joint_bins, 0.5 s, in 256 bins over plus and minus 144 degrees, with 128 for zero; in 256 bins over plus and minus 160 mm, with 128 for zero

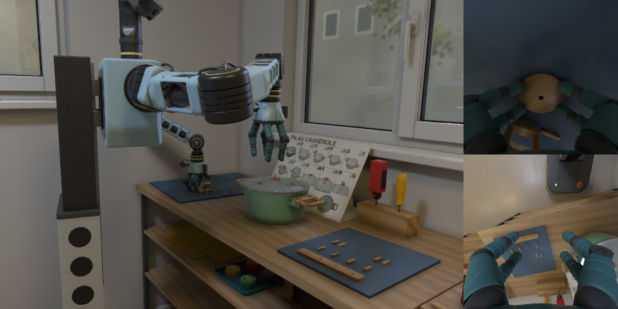R joints 72 77 -59 131 -84 103 143, 354 -279 290, 0 0 -100, 0 100 0, 65, tips 19 -41 131, 19 40 131, -19 40 131, -19 -40 131. L joints 27 78 -59 96 -106 60 60, 376 439 8, 0 0 -100, 76 65 0, 45, tips 19 31 115, 19 -30 115, -19 -29 115, -19 30 115. Torso joints 744. Base. Camera -91 -1147 446, 37 92 -16, 93 -37 1

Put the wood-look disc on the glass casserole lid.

128 128 128 128 128 128 128 148 128 128 128 128 128 128 128 128 128 128 128 128 130 133 130 135 130 133 129 68 128 125 126 128 133 126 128 133 125 128 123 126 128 128 128 128
